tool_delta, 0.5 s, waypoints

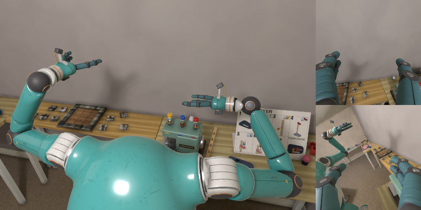R 117 583 826, -92 14 37, 40 40 83, 106, tips 0 -62 146, 12 61 147, -12 61 147. L -327 418 924, 40 7 91, 91 2 -40, 126, tips 0 75 145, 12 -74 147, -12 -74 147. Base. Camera 985, -2 59 81, 100 4 0

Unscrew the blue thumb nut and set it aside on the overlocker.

R491529518478472500468t500513499i500479493m500479493 L500500500 B500500500
